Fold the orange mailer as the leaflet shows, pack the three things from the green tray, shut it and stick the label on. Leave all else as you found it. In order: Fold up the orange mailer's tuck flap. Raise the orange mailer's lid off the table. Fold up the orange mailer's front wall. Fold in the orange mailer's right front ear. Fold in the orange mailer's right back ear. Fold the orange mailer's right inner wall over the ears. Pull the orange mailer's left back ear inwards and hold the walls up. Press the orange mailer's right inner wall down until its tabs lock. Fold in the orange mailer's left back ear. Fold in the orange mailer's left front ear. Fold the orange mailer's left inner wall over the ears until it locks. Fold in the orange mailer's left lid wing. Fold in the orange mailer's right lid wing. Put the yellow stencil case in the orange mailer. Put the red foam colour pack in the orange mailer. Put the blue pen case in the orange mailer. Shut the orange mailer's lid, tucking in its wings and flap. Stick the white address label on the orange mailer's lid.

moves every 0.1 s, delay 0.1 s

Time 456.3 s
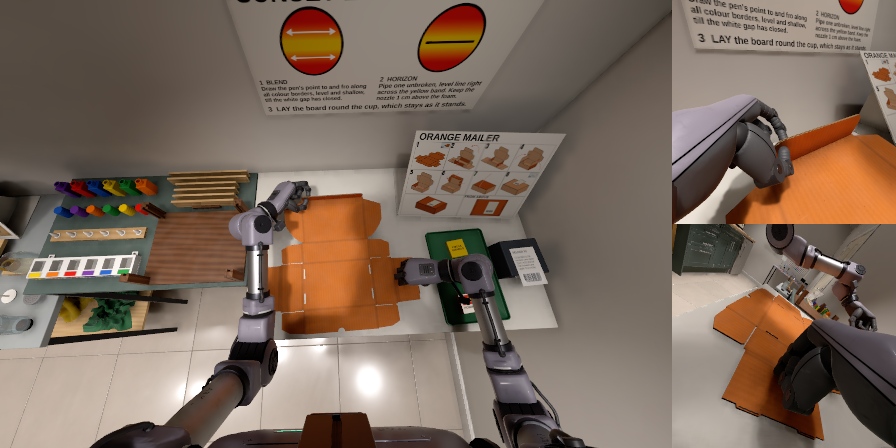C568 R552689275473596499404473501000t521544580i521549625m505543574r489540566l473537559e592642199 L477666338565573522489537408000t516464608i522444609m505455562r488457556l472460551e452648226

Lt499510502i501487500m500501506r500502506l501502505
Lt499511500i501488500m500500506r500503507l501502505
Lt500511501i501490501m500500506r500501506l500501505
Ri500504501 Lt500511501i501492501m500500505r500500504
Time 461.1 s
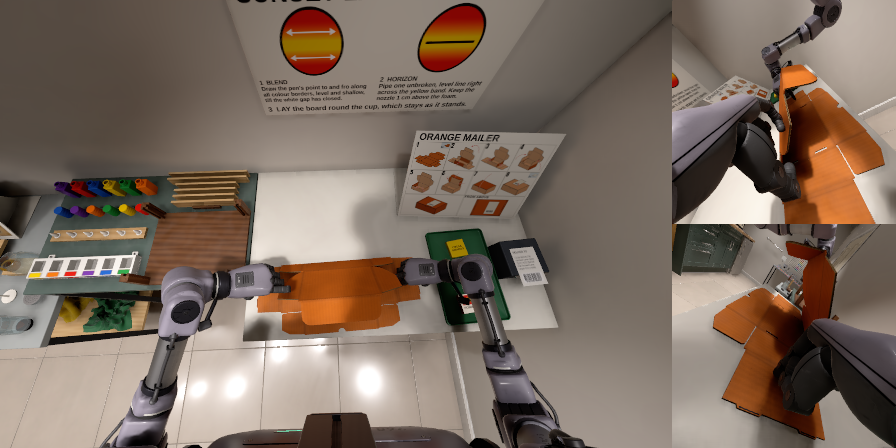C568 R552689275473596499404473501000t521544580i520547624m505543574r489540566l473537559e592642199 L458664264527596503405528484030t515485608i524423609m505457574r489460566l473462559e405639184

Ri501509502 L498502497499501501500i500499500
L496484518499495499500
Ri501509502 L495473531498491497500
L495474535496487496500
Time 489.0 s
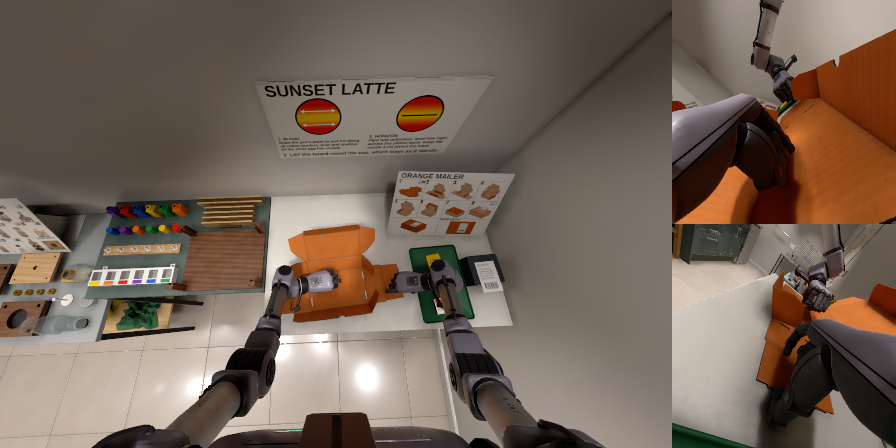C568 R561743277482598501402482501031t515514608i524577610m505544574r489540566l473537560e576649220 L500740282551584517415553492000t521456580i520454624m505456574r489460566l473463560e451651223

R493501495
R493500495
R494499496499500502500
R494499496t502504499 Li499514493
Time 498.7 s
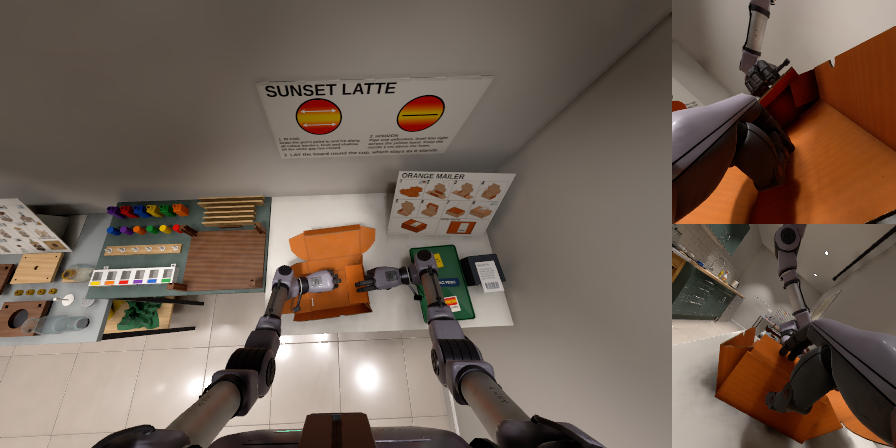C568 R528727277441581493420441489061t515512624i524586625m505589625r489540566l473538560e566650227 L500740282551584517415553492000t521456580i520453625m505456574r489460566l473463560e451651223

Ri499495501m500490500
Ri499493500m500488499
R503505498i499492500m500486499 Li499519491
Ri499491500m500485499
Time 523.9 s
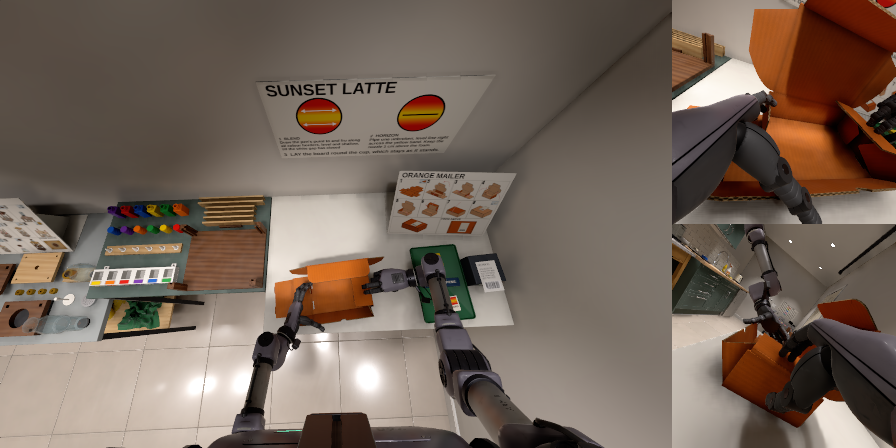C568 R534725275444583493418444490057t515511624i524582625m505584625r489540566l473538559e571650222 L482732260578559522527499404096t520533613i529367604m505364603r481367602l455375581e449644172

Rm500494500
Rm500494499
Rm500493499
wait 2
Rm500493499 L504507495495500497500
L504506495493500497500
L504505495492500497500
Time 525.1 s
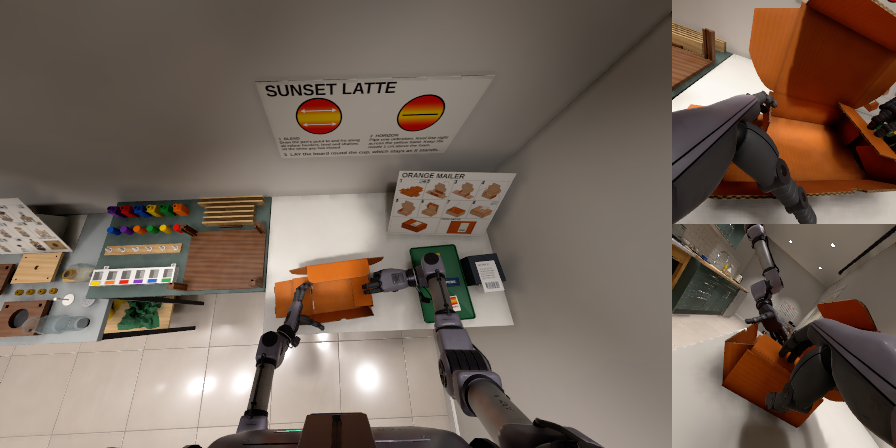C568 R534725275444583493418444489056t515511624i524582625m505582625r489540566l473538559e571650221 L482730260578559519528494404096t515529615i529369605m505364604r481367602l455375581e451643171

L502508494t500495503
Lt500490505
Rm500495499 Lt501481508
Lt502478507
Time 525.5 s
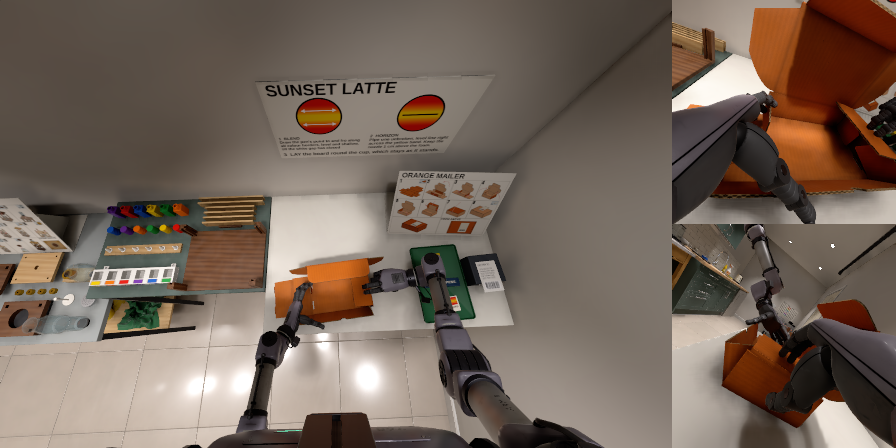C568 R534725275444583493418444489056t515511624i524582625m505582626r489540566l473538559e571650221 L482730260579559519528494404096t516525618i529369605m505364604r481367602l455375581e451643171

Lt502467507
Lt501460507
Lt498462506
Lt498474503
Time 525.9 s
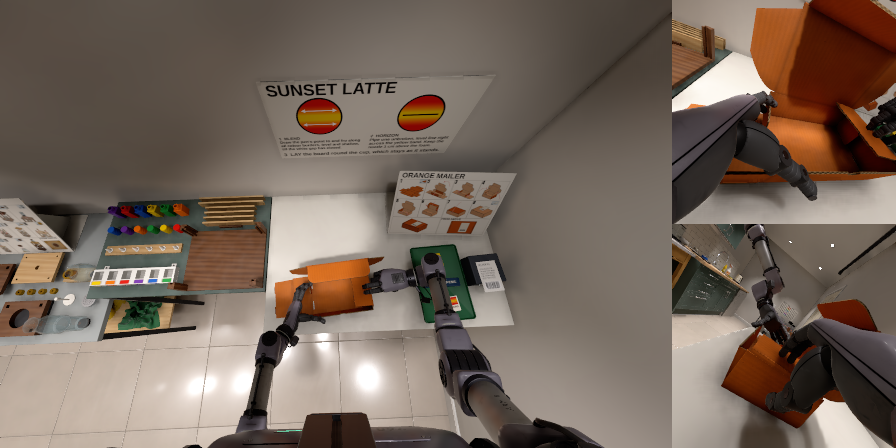C568 R534725275444583493418444490056t515511624i524582625m505581625r489540566l473538559e571650222 L482730260579559517527492404096t523500625i529369605m505364604r481367602l455375581e451643171

Rm500496500 Lt500478500
Lt500480500
hold
hold
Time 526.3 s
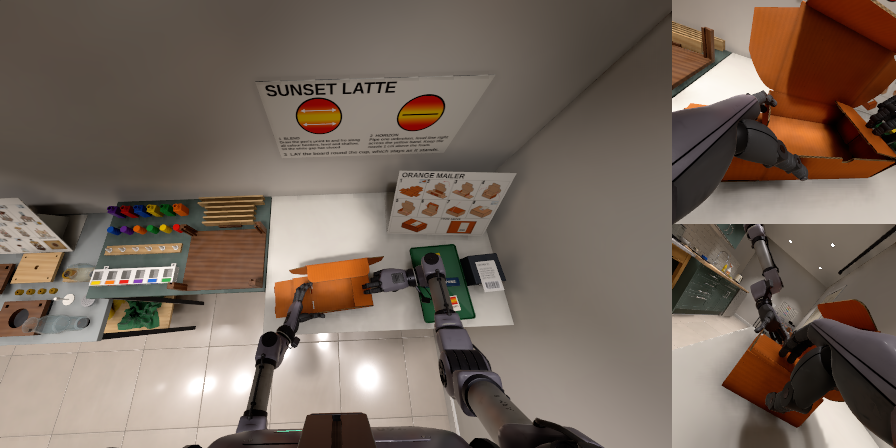C568 R534725275444583493418444490056t515511624i524582625m505581625r489540566l473538559e571650222 L482730259579559518527494404096t522488627i529367604m505363604r481367602l455375581e451643171

Rm500497500
hold
R500501499
R497501499
R492500499
R488501498m500499500
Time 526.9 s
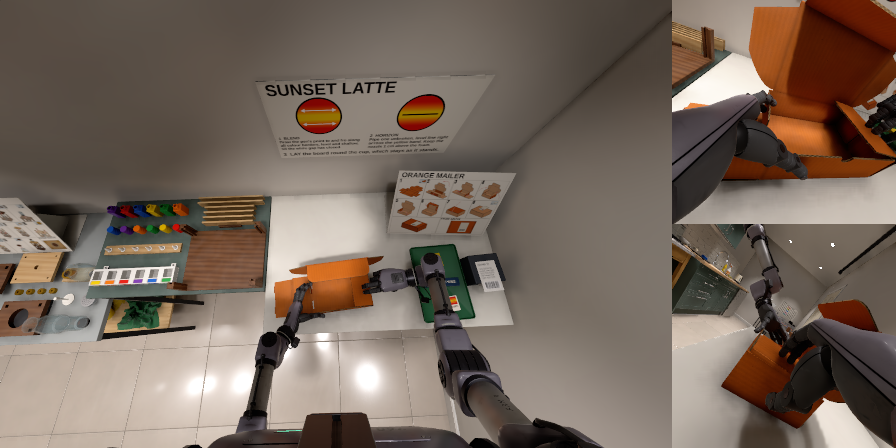C568 R533724275444583493418444490054t515511624i524582625m505578625r489540566l473538559e570650221 L482731259579559518527494404096t522487627i529367604m505363604r481367602l455375581e451643171

R487503498m500501500
R491504498m500502501
Rm500503501
Rm500503501
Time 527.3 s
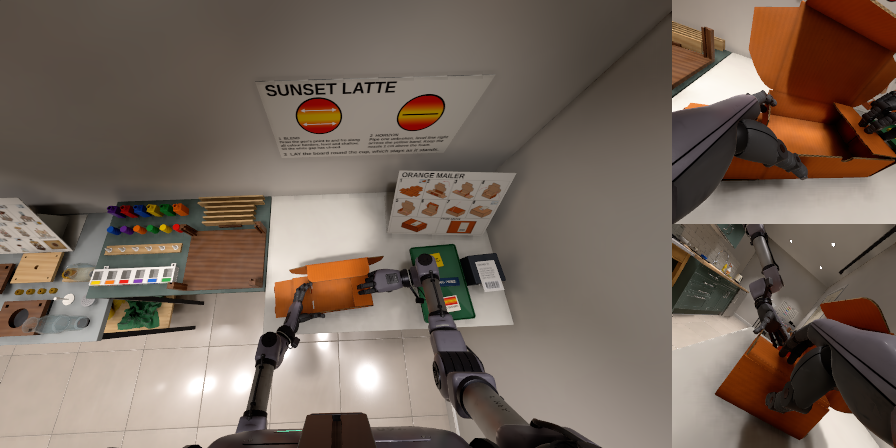C568 R529725274444583493418444489055t515511624i524582625m505580625r489540566l473538559e567651221 L482731259579559518527494404096t522487627i529367604m505363604r481367602l455375581e451643171

hold
Rm500502501
R499503499t500503500i500497500m500500501
R495507499500500498500t500505500i500495500
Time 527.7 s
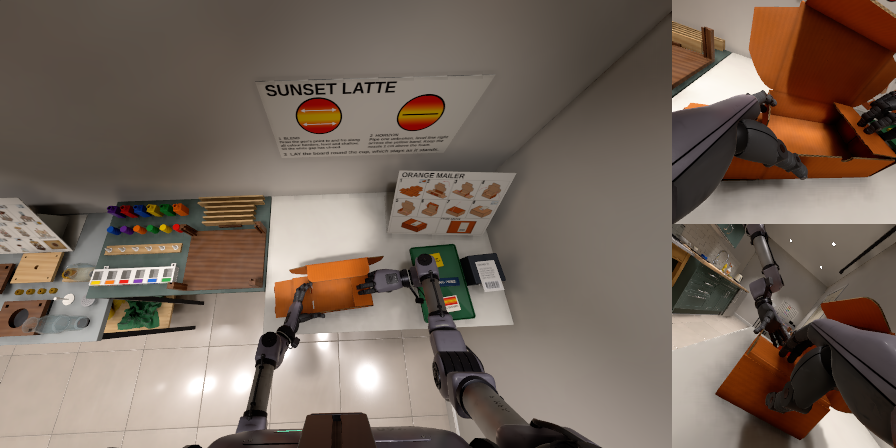C568 R529725274444583493418444490056t515512624i524582625m505583625r489540566l473538559e567651221 L482730259579559518527494404096t522487627i529367604m505363604r481367602l455375581e451643171

R494509499500500497500t500505500
R497507499t500505500i500501500
R500506500t501506500i500498500m500497499
R501506500500500499500t501507499i500496500m500496499r500500498l500500499
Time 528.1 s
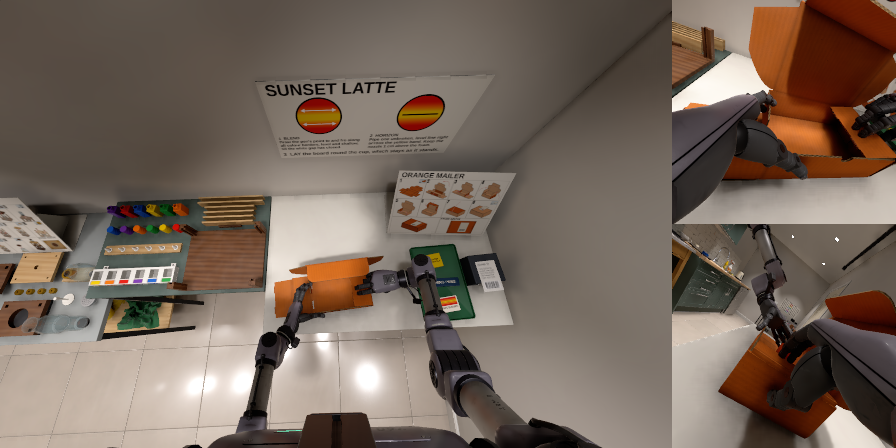C568 R528728274446584493417446490051t514515624i524580625m505582626r489540566l473538559e565651221 L482731259579559518527494404096t522487627i529367604m505363604r481367602l455375581e451643171

R501505500500500498500t501505499
R501505500i500495500r500501498l500500498
R502504500i500494500
R502504500500500499500
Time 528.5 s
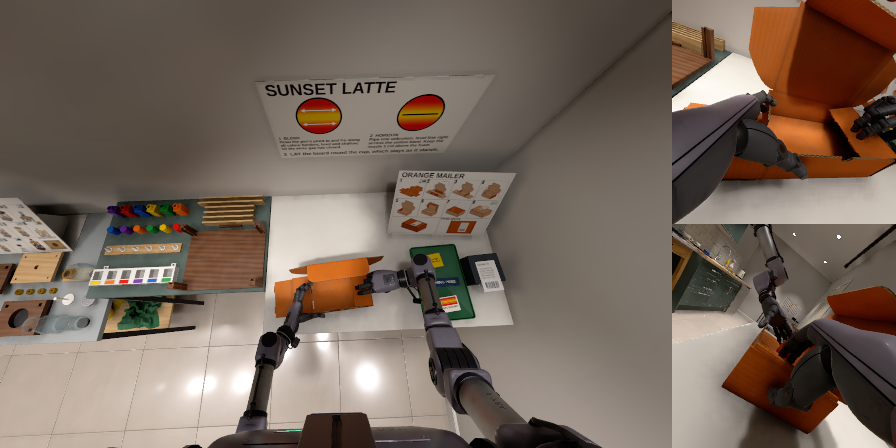C568 R529729274447585493416447490047t515519624i523580625m505581625r489540564l473538558e565651223 L482731259579559518527494404096t522487627i529367604m505363604r481367602l455375581e451643171

R502504500501500498500t500501500r500500499
R503503500
R503503500
R504503500500500498500
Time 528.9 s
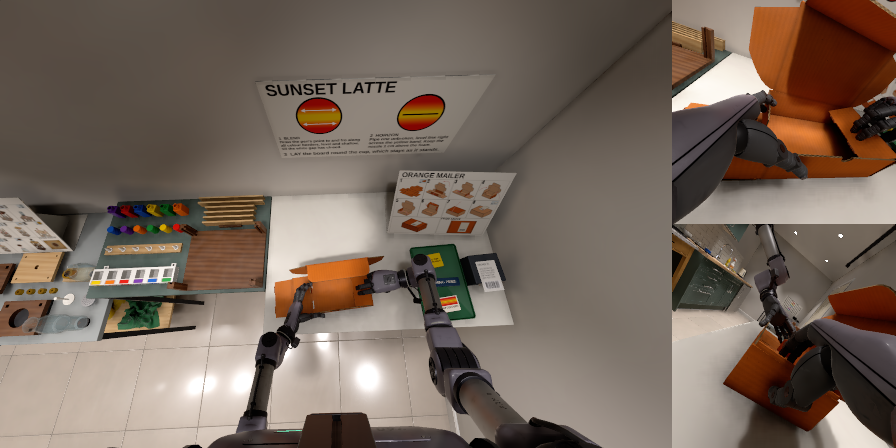C568 R529730274448585494415448489046t515520624i524580626m505581625r489541563l473538557e566651223 L482731259579559518527494404096t522487627i529367604m505363604r481367602l455375581e451643171

R504503500t500502500i500496499
R505503500
R505502500500500498500
hold
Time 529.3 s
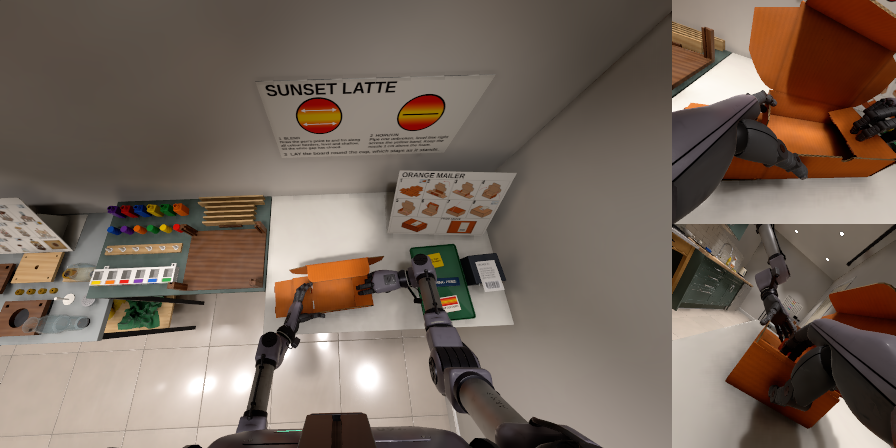C568 R530731274449586494415449489046t515521624i524582625m505582625r489541563l473538557e566650223 L482731259579559518527494404096t522487627i529367604m505363604r481367602l455375581e451643171

hold
hold
R501501499501500494500
R499501499502500488500
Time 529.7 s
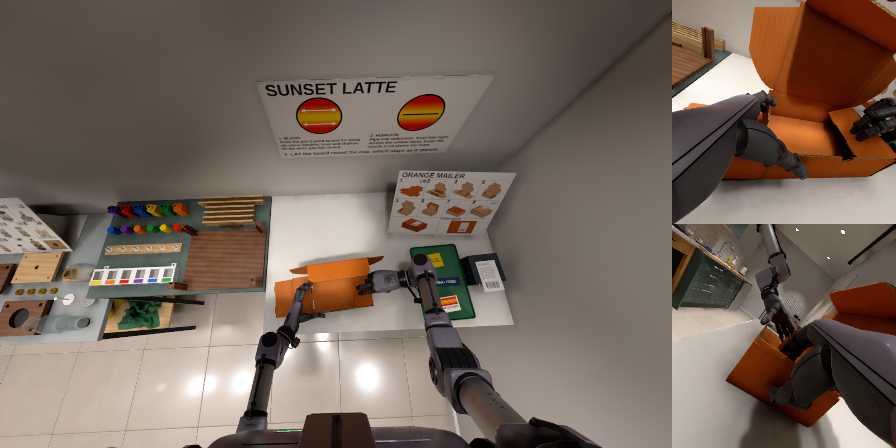C568 R530730274452588494413452489046t515521624i524582625m505582625r489541563l473538557e565651221 L482731259579559518527494404096t522487627i529367604m505363604r481367602l455375581e451643171

R497500499502500485500
R496501499502500485500
R495501499502500485500
R496501499502500486500
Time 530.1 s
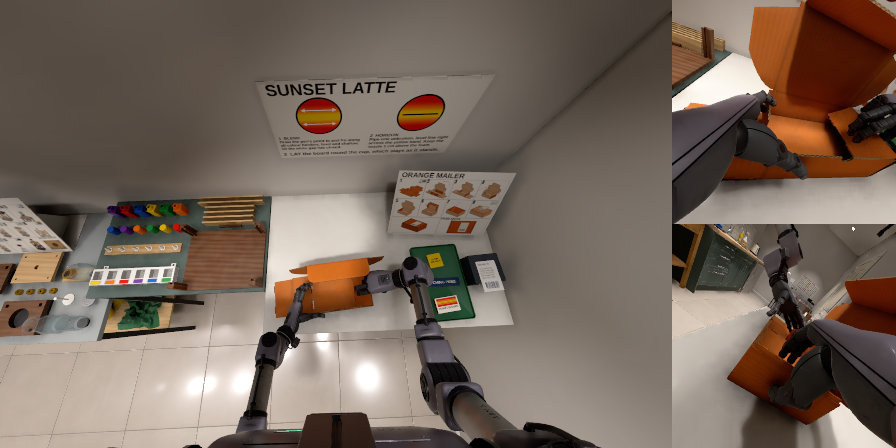C568 R529730274469595496406469488043t515521624i523579625m505580625r489541563l473538557e560652215 L482731259579559518527494404096t522487627i529367604m505363604r481367602l455375581e451643171

R498501499501500491500
hold
R501501500500500498500i500499501
hold
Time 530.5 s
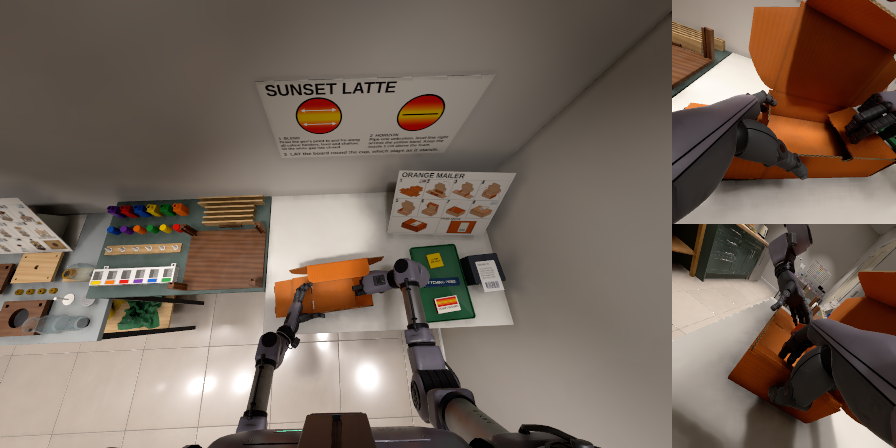C568 R528730274478598497403478488043t515520624i523578625m505579625r489541563l473538557e554652211 L482731259579559518527494404096t522487627i529367604m505363604r481367602l455375581e451643171

hold
Ri500498500
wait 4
R502504500499500505500
R502507500499500511500
R503507500498500514500
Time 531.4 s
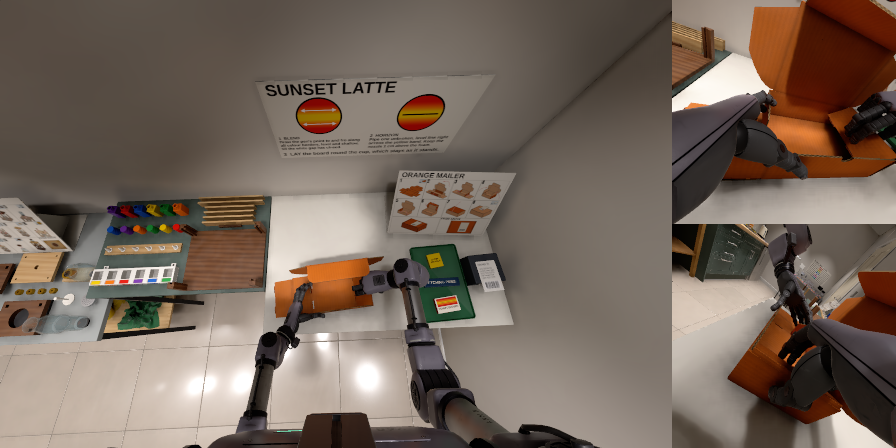C568 R528731274476597497404476488044t515520624i523578625m505579625r489541563l473538557e555652212 L482731259579559518527494404096t522487627i529367604m505363604r481367602l455375581e451643171

R502507500498500514500
R503509499498500513500t501506500i500496500m500497500
R503511499498501513500i500495500
R502510498497501509500
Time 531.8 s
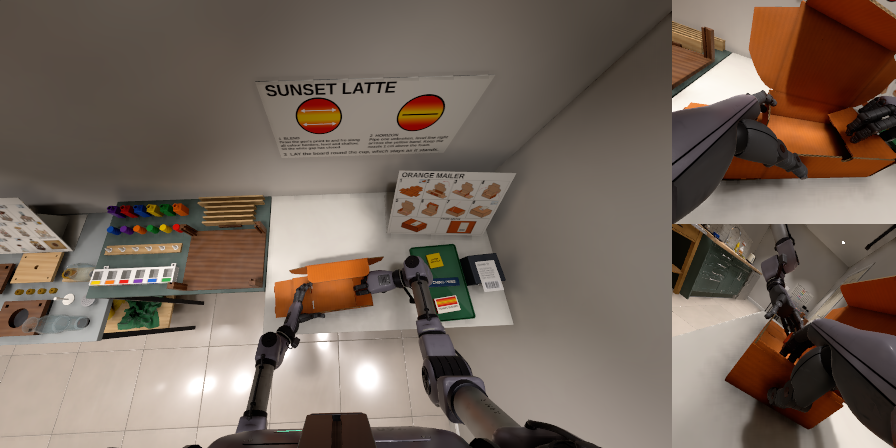C568 R528731275457590495411457487045t515517624i523577625m505578625r488543561l473538557e562651219 L482731259579559518527494404096t522487627i529367604m505363604r481367602l455375581e451643171

R501510497
hold
hold
R499511497
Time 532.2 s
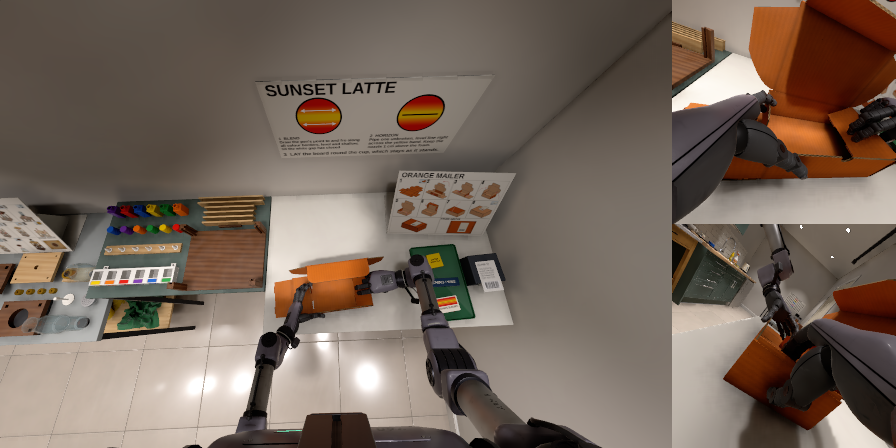C568 R528732275451587496414451487044t516518624i523577626m505577625r488544561l473538557e564651222 L482731259579559518527494404096t522487627i529367604m505363604r481367602l455375581e451643171

R498512497
R497514496
R496515496
hold
hold
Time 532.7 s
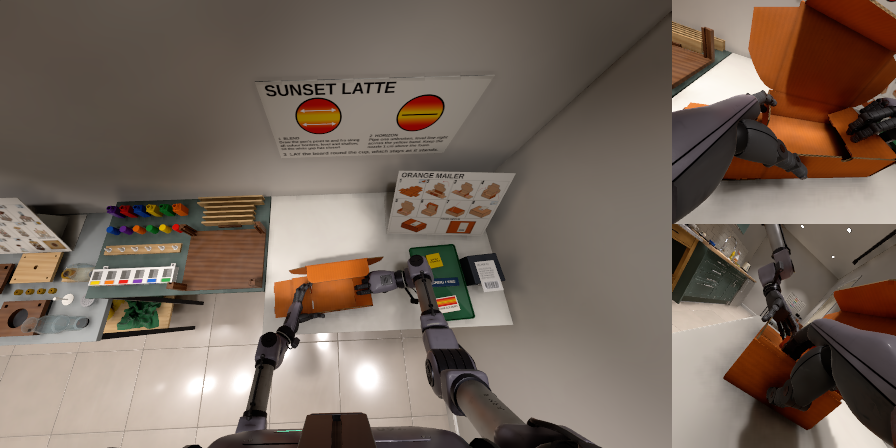C568 R528732275452587497413452487044t516518624i523576626m505576625r488544560l473538557e563651222 L482731259579559518527494404096t522487627i529367604m505363604r481367602l455375581e451643171

hold
R498513496496500496500
R500510496497500490500
R502508497497501488500
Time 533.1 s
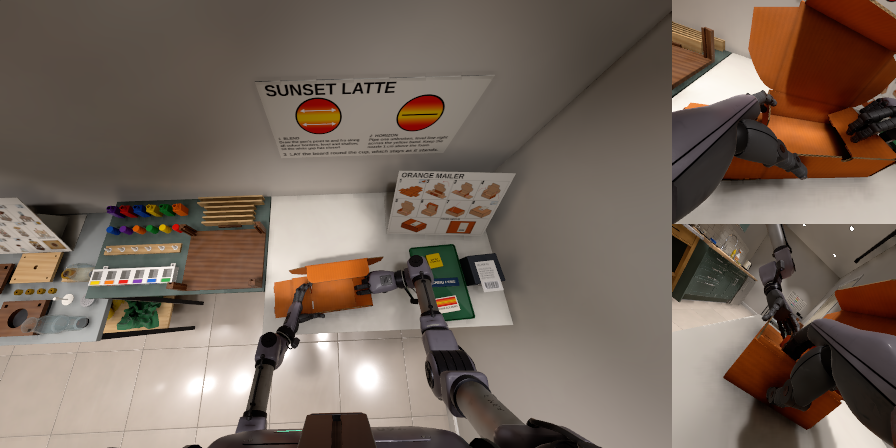C568 R528732275454589498412454487043t516518624i523576626m505576625r488544560l473538557e563651220 L482731259579559518527494404096t522487627i529367604m505363604r481367602l455375581e451643171

R504505497497501487500 L502507498
R505503497498500486500
R506502498499500487500t500501499m500498499
R506502498499500492500
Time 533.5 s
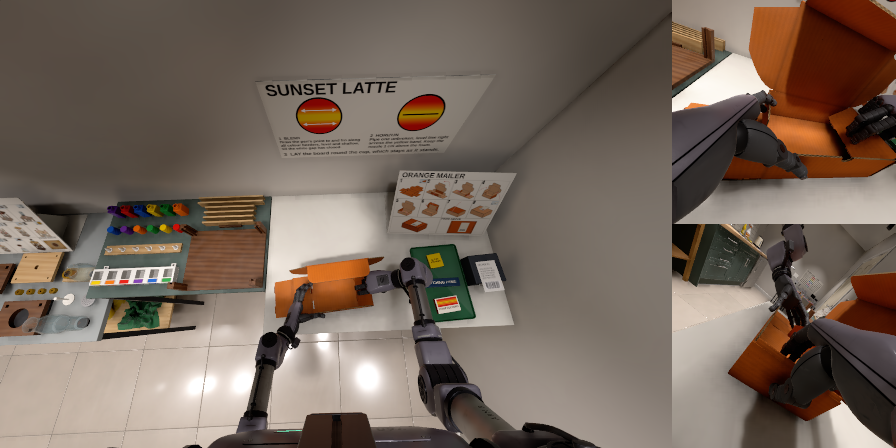C568 R530732275475597498404475487038t516524624i523577626m505577625r488541561l473538557e556652213 L482730259579559518527494404096t522487627i529367604m505363604r481367602l455375581e451643171

Rt499500500m500498500
Rm500498500
hold
hold
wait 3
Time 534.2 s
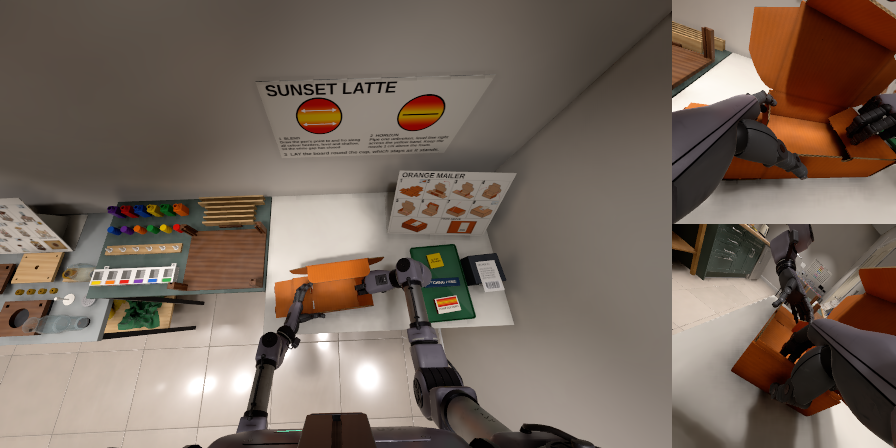C568 R530732275479598498403479487038t515524624i523577626m505577625r489541562l473538557e556652212 L482731259579559518527494404096t522487627i529367604m505363604r481367602l455375581e451643171

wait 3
R503504498499500505500
R502506498498500511500
R502507497497500513500t500503500i499493499m500495500
R502508497497500513500
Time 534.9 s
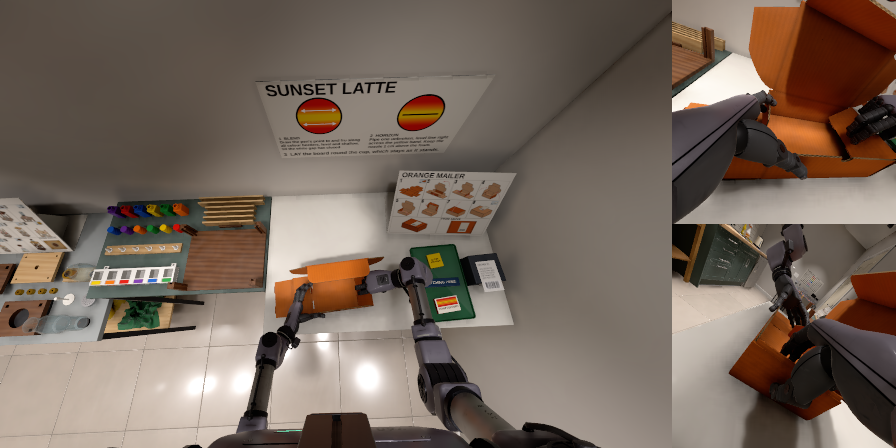C568 R529732275466594497407466487036t515524624i523575625m505575625r488542561l473538557e560652216 L482731259579559518527494404096t522487627i529367604m505363604r481367602l455375581e451643171

R502510497497500514500t500504499
R501511497496500513500i500496499
R500511497496501509500
Ri500497500
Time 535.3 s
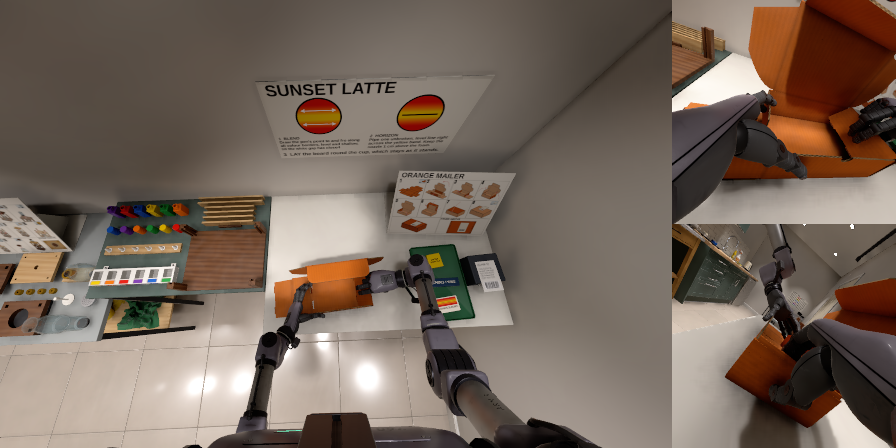C568 R529732275451587496414451487035t515522624i523571625m505572625r488544561l473538557e564651223 L482731259579559518527494404096t522486627i529367604m505363604r481367602l455375581e451643171

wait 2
R498512496
R497513496
R496514496
R496515496
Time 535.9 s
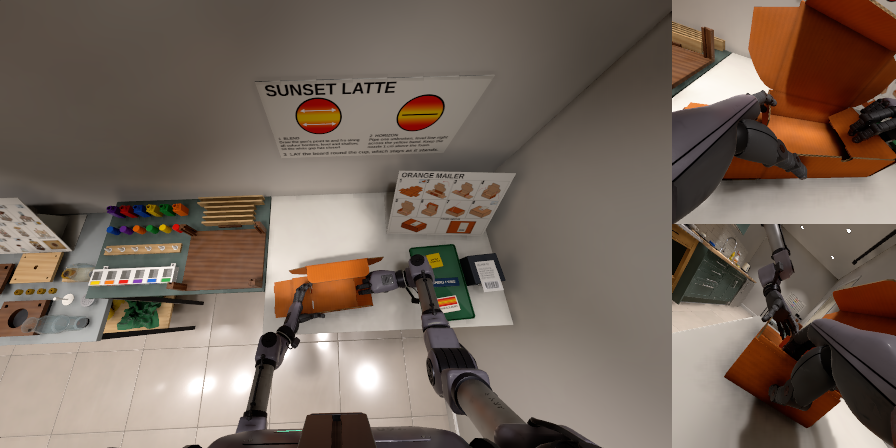C568 R529732275451587497414451487036t515521624i523571625m505572625r488544560l473538557e564651222 L482731259579559518527494404096t522486627i529367603m505363604r481367602l455375581e451643171

hold
hold
hold
R498513496496500495500
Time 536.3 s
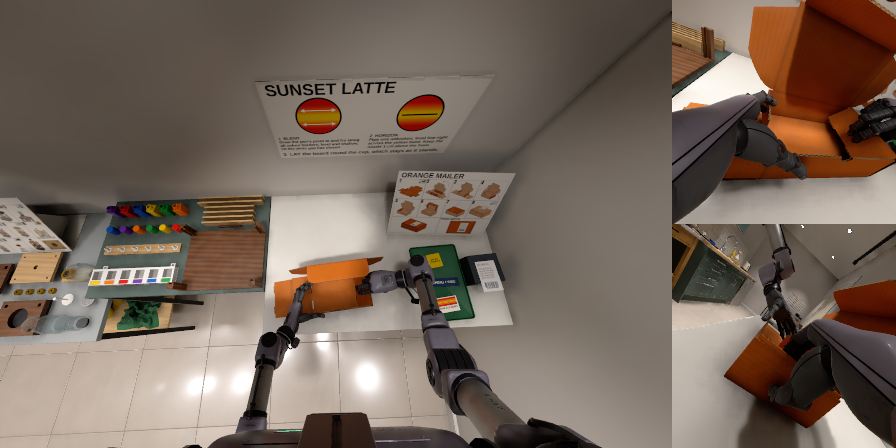C568 R528732275451587498414451487036t515521624i523571625m505572625r488544560l473538557e564651222 L482731259579559518527494404096t521486627i529367604m505363604r481367602l455375581e451643171

R499510496496500490500
R501507496496501488500
R503505497497501487500
R504503497498500487500t501506499i500497499m500498499
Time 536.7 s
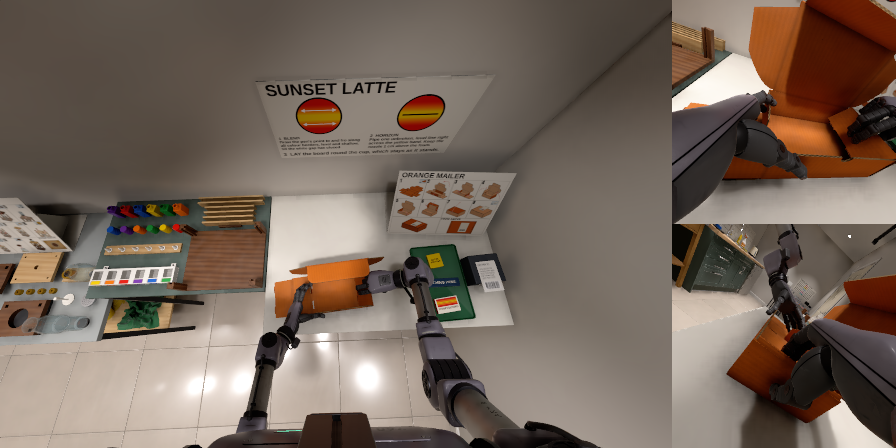C568 R529732275468595498406468488032t515525623i523572625m505573625r488542560l473538557e560652215 L482730259579559518527494404096t522486627i529367604m505363604r481367602l455375581e451643170

R505502497499500488500t501504500i500496499
R504502497499500492500
R504502497499500496500
hold
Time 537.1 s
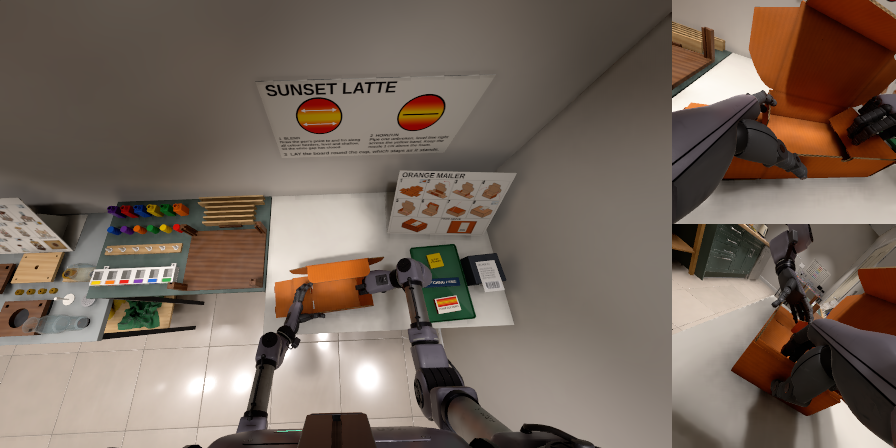C568 R530732275478598498403478488029t516529623i523573625m505573625r489541562l473538557e556652212 L482730259579559518527494404096t522487627i529367604m505363604r481367602l455375581e451643171

hold
hold
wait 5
R503504498499499505500
R502506498498499511500
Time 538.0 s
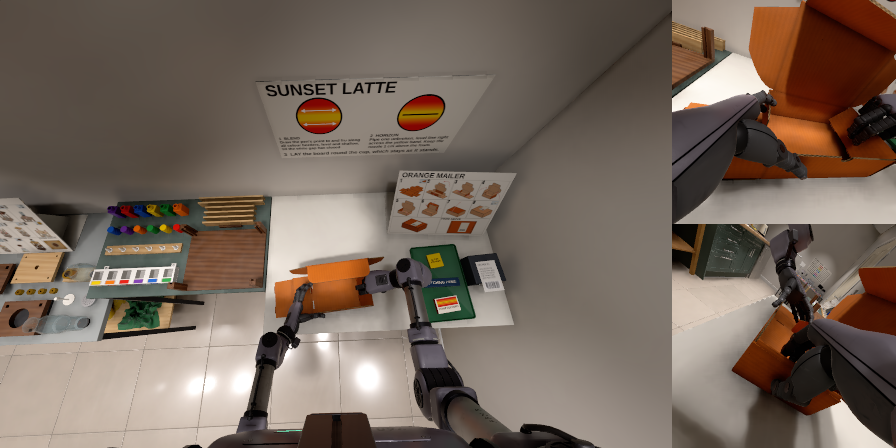C568 R530732275476597498404476488028t516529623i523572625m505572625r489541561l473538557e557652213 L482731259579559518527494404096t522486627i529367604m505363604r481367602l455375581e451643171

R503508498497500513500t500502500i500495500m500497500
R502509498497500513500
R502511498497500514500
R501512497496501513500
